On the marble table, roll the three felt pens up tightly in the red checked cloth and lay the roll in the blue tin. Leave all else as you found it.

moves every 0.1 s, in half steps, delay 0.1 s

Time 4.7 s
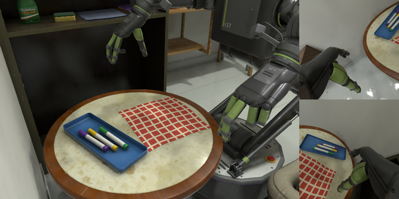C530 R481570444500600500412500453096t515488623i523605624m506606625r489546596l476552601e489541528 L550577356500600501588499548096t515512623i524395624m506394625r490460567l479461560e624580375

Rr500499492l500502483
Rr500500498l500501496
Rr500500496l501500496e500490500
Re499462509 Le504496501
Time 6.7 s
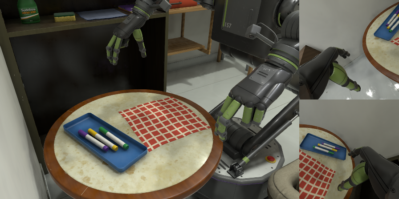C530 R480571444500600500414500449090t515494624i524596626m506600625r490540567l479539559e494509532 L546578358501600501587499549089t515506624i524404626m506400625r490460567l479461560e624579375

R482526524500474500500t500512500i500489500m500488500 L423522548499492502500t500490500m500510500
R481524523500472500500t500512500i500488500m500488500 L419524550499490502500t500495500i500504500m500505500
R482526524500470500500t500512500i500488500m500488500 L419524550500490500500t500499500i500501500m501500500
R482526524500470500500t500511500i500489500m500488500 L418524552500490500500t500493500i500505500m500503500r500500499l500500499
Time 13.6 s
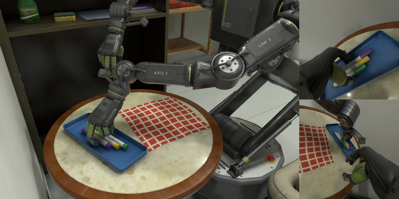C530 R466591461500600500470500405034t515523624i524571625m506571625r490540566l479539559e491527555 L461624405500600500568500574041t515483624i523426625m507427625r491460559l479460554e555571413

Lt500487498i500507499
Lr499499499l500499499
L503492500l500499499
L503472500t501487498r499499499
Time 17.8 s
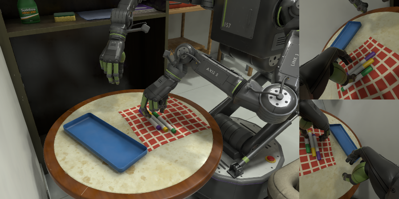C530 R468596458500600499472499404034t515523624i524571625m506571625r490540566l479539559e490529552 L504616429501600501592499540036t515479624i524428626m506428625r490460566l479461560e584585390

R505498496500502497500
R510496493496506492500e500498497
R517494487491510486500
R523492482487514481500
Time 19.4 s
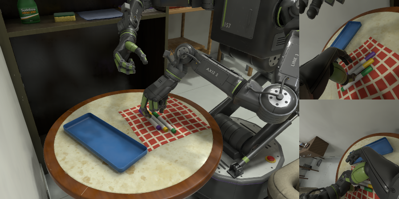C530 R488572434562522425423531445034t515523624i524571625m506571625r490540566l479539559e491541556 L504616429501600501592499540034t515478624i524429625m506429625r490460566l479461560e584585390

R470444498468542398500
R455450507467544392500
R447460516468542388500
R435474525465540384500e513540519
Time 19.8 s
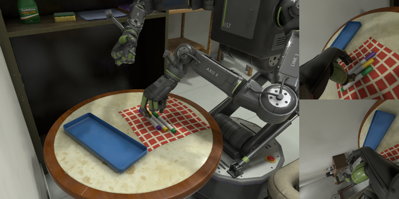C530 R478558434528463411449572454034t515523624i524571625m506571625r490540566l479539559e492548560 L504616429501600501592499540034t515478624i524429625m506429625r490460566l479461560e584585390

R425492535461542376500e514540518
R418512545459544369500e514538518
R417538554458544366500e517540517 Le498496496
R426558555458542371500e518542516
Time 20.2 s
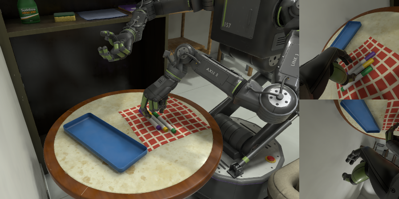C530 R458558444452447430507577437034t515523624i524571625m506571625r490540566l479539559e495556564 L504616429501600501592498540034t515478624i524429625m506429625r490460566l479461560e584585390

R439572554459542376500
R454586553461540380500
R471592553461542383500
R489592553462542386500e521536515
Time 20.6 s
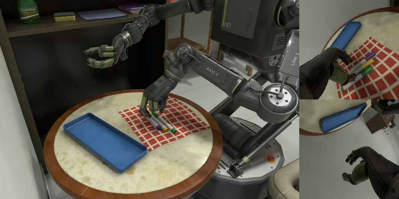C530 R444577457407499463535529411034t515523624i524571625m506571625r490540566l479539559e499563567 L503616429501600501592499540034t515478624i524429625m506429625r490460566l479461560e583584390

R503590547465542391500e522536514
R512584538471542400500e518530506
R514574525478540410500e510528493
R510564510492532425500e502526474
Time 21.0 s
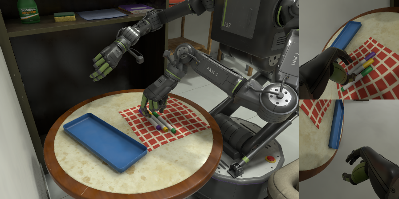C530 R445599468424563484509485402034t515522624i524571625m506571625r490540566l479539559e503570569 L504616429501600501592499540034t515478624i524429625m506429625r490460566l479461560e583584390

R508550489507520439500e490524449
R511536468518504451500e484518427
R520524455523490462500e480510414
R530510448522478466500e480502414
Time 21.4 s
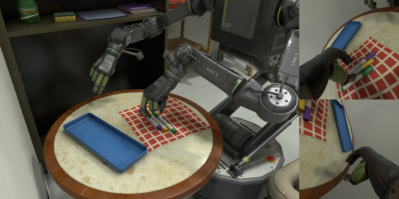C530 R448611464457590496492492401034t515522624i524571625m506571625r490540566l479539559e502575560 L503616429501600501592499540034t515478624i524429625m506429625r490460566l479461560e583584390

R542502449518472468500e485500418
R548492451514470471500e489496426
R553486454510468475500e492492433
R552482459506468477500e495492439
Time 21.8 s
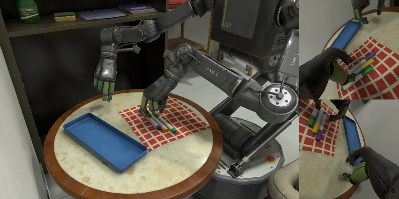C530 R458612453480598501513504401034t515522624i524571625m506571625r490540566l479539559e499575542 L504616429501600501592499540034t515478624i524429625m506429625r490460566l479461560e583584390

R549478464504470478500e498490444
R544480470501472481500
R538480475499476484500
R530484482498482489500
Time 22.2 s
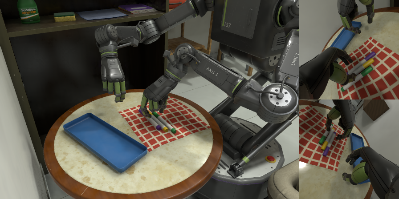C530 R469608446495600500535502406034t515522624i524571625m506571625r490540566l479539559e498573530 L504616429501600501592499540034t515478624i524429625m506429625r490460566l479461560e583584390

R522486486499486492500
R515490493501492496500
hold
hold
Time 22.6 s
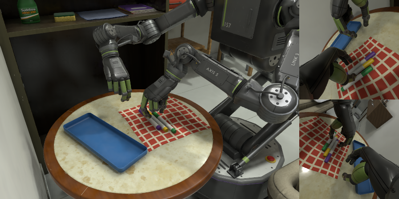C530 R473606443500600500543500410034t515522624i524571625m506571625r490540566l479539559e498572526 L504616429501600501592499540034t515478624i524429625m506429625r490460566l479461560e583584390

hold
R501500498 L499498494500510500500
R501502498 L497498488500522500500
R504506498 L497498480500528500500
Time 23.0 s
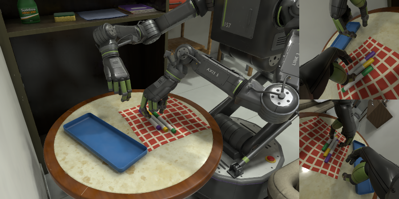C530 R473606443500600500543500410034t515522624i524571625m506571625r490540566l479539559e498572525 L503616428501600501594498535034t515478624i524429625m506429625r490460566l479461560e584584389

R504506498 L496498478500532503500
R504506498 L496498478500534503500
R501506498 L496498478500536500500
R501508498 L495498479500536500500
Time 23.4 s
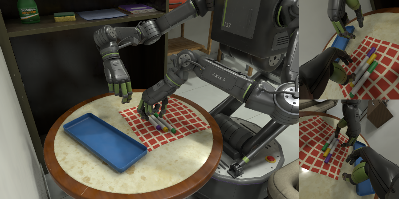C530 R474608442500600500543500410034t515522624i524571625m506571625r490540566l479539559e498573525 L502616423501600501599499511034t515478624i524429625m506429625r490460566l479461560e589581384

R504508498 L495500479500534500500
R504506498 L496500478500534500500
R503504500 L496498478500536500500
R501506498498500499500 L496498478500536500500
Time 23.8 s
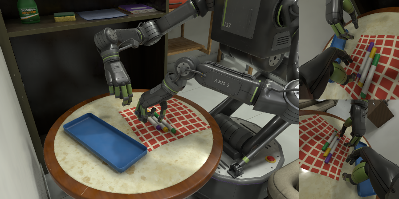C530 R474610442500600500543500410034t515522624i524571625m506571625r490540566l479539559e499574525 L501617418501600500599499485034t515478624i524429625m506429625r490460566l479461560e591577379

R502506497 L495500479500534500500
R502506497 L496500478500534503500
R503506500 L496498478500534503500
R503506500 L494496478500536500500
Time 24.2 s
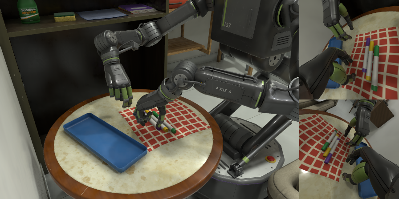C530 R474612441501600499543499410034t515522624i524571625m506571625r490540566l479539559e499574524 L500617413500600501592500460034t515478624i524429625m506429625r490460566l479461560e592573377

R504506498 L495498479500536500500
R504508498 L495500479500536500500
R503506500 L496500478499534502500
R501506498 L495498479499534502500
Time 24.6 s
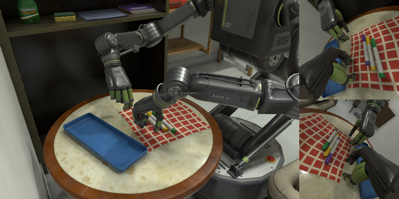C530 R475614441501600499543499410034t515522624i524571625m506571625r490540566l479539559e500575524 L498617408500600501578500437034t515478624i524429625m506429625r490460566l479461560e589571377

R501506498 L495498479500536500500
R503506500 L495498479500534500500
R503506500 L497500483499530502500
R503512500 L498508489499522502500
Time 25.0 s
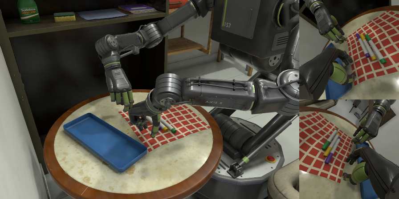C530 R475616440501600499543499410034t515522624i524571625m506571625r490540566l479539559e500576523 L497617404500600501559501420034t515478624i524429625m506429625r490460566l479461560e584570379

R503518500 L497514493500514500500
R502512501 L501510496
hold
hold
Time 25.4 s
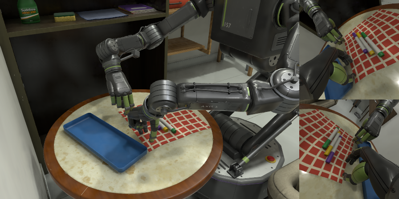C530 R475619440501600499543499410034t515522624i524571625m506571625r490540566l479539559e501577523 L497620402500600501552501415034t515478624i524429625m506429625r490460566l479461560e581570381

hold
hold
hold
L499498502
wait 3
R502502504 L502500501
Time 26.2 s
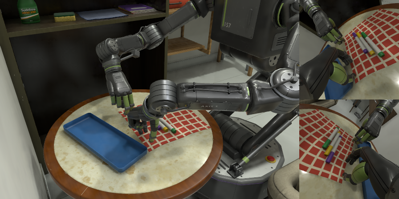C530 R475619440501600499543499410034t515522624i524571625m506571625r490540566l479539559e501577523 L497620402500600501552501415034t515478624i524429625m506429625r490460566l479461560e581570381

R504506508 L502506501
R505512511 L503512500
R503514507 L500514500
R500514503 L500514500
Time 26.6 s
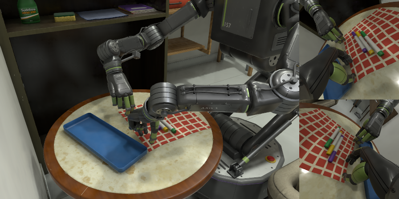C530 R476621441501600499543499410034t515522624i524571625m506571625r490540566l479539559e502578524 L497622402500600501552501415034t515478624i524429625m506429625r490460566l479461560e581571382

R500510500 L502512501
R502508501 L502508501
R502506501 L502504501
R502506501 L502504501
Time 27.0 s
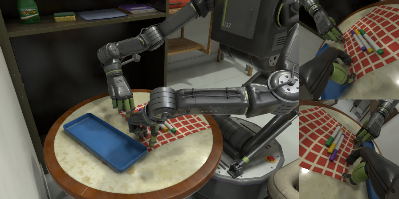C530 R476624441501600499543499410034t515522624i524571625m506571625r490540566l479539559e502579524 L497625402500600501552501415034t515478624i524429625m506429625r490460566l479461560e581572383

R502504501 L502504501
R502504501 L502504501
R502504501 L502504501
R502506501 L502506501
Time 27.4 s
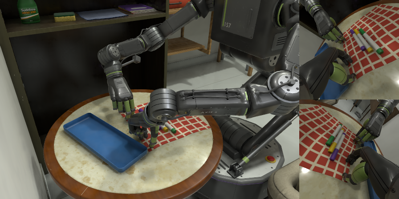C530 R476625441501600499543499410034t515522624i524571625m506571625r490540566l479539559e503580524 L497625402500600501552501415034t515478624i524429625m506429625r490460566l479461560e581572383

R500506500
R500508500
hold
hold
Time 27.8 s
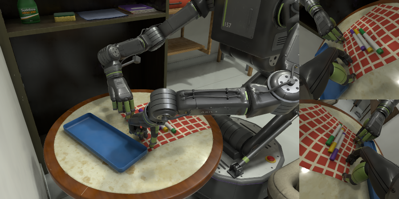C530 R476625441500600499543499410035t516522624i524571625m506571625r490540566l479539559e503579523 L497625402500600501552501415034t515478624i524429625m506429625r490460566l479461560e581572383

Rt499505500i500495500m500495500 L500506503t500496500i500505500m500505500
R503506500 L499506504
R504506498i500495500m500495500 L499506504498500499500i500506500m500505500
R505508496t500504500i500495500m500495500 L499506504t500496500i500506500m500505500
R505506496500500500500t500504500i500494500m500495500 L499506504t500496500i500506500m500505500
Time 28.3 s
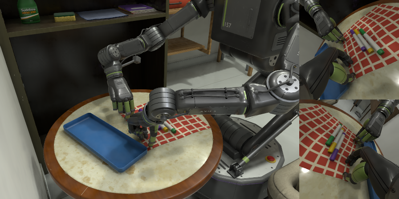C530 R476625441500600499543499410026t515525624i524566626m506566625r490540566l479539559e503579523 L496625403500600500552500415026t515475624i524434626m506434625r490460566l479461560e580572383

R504506498t500504500i500494500m500495500 L500506503t500496500i500506500m500505500
R504508498t501505500i500494500m500495500 L502506501t500496500i500506500m500505500
R504508498t501505500i500494500m500495500 L502506501t500495500i499507500m500505500
Rt500505500i500493500m500495500 Lt500495500i499508499m500505500
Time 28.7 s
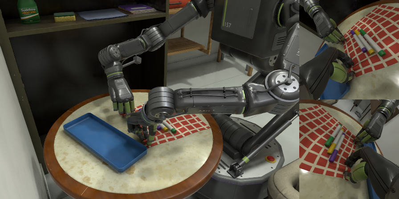C530 R476625440500600499543499410016t515529624i524560626m506560626r490540566l479539559e503579522 L496625404500600501552501415016t515471624i524440626m506440625r490460566l479461560e579572384

Rt500505500i500493499m500494500 Lt500495500i499502499m500505500
Rt500505500i499492499m500494500 Lt500495500m500505500
Rt500505500i499492499m500494500 Lt500495500m500506500
Rt500505500i499493498m500499499 Lt500495500m500506500
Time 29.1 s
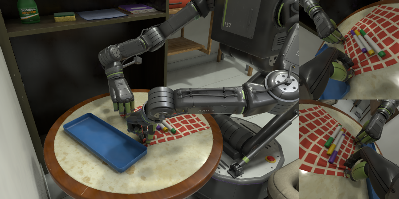C530 R477625439500600499543499410005t515535625i524553626m506555626r490540566l479539559e503579522 L496625404500600501552501415006t515465625i524441626m506445626r490460566l479461560e579572384

R498508506t500506500 Lt500495500m500501499
Rt500507499i500497499 Lt500494500
Rt501506498m500495498r500500499 Lt500493500
R499508504502500501500t502511496i498494498m499491497r500500497l500501498 L503508500498500499500t500492499
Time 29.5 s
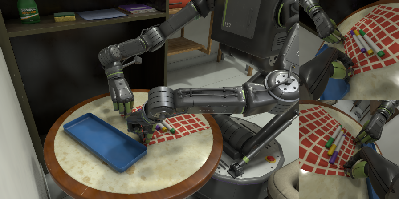C530 R477625439500600499543499410000t514537625i524548625m506556626r490540566l479539559e503579522 L496625404500600501552501415003t515461625i524441626m507445626r490460566l479461560e579572384

Rt502516494i497492497m499489496l500500497 L503508500t500495498i500503499m500503499
Rr500500497l501500497 Lt501491496i500506498m499506497r500500499l500499499
Rr500500497l501501498 Lt501486494i499508497m499509496r500500497l501500497
Rr500500497l501501498 Lt501485494m499509496l501500497
